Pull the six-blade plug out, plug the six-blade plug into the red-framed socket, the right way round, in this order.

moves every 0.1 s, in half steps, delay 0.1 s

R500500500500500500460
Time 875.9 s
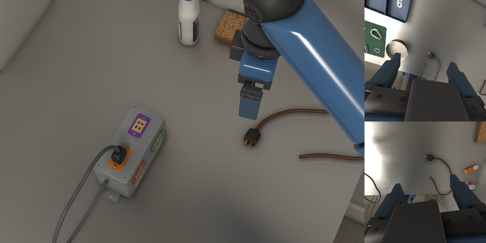C564 R523717371500600500530500595094e576683316 L470717282500600500530500595094e527670227

R493504496500500503500
R478512491502502507500
R458526484507504514500
R438540477510506519500
R426548469510506522500
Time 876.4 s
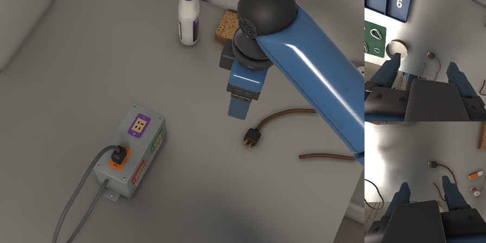C564 R515722368491600504533499594054e577684313 L470717282500600500530500595094e527670227

R420552467510506525500
R417552467510508528500
R416552466510508528500
R414552467512508529500
R415552470512508529500
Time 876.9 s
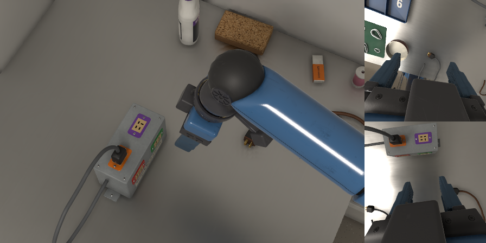C564 R492737359468594515540499592054e577685306 L470717282500600500530500595094e527670227

R416550474512508529500
R419546479513508528500
R435538486510506525500
R454524491507504519500
R471514496504502511500
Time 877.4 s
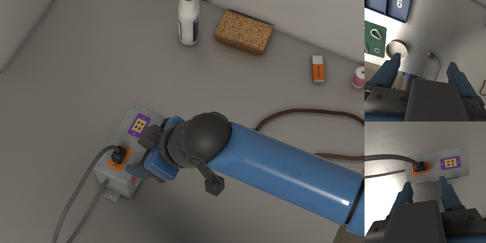C564 R474748354451583525546500589054e573684304 L470717282500600500530500595094e527670227

hold
R500500500501500501500
hold
R500498500500500500486
R493502502
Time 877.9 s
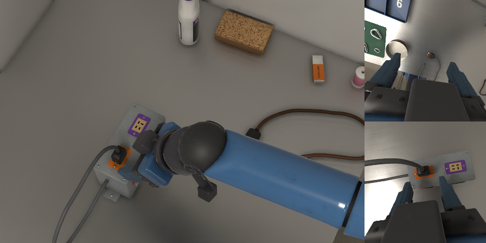C564 R471749354448581527546500589054e572684304 L470717282500600500530500595094e527670227

R483508507
R477510511
R474512514
R474510514
R475508513
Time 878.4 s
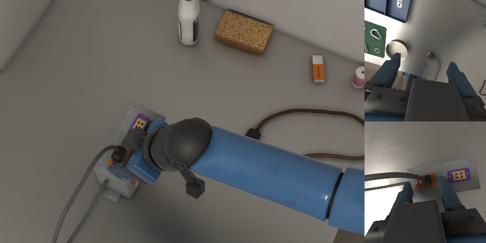C564 R466752357449581527546500589051e566681307 L470717282500600500530500595094e527670227

R485506508
R495502503
hold
R500498500500500500460
R501498499
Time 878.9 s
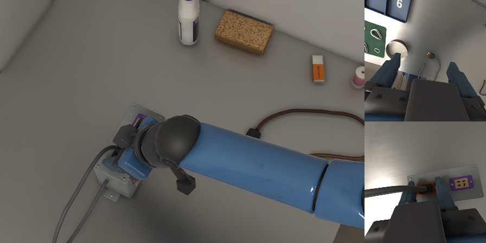C564 R463753358449581527546500589033e561678310 L470717282500600500530500595094e527670227

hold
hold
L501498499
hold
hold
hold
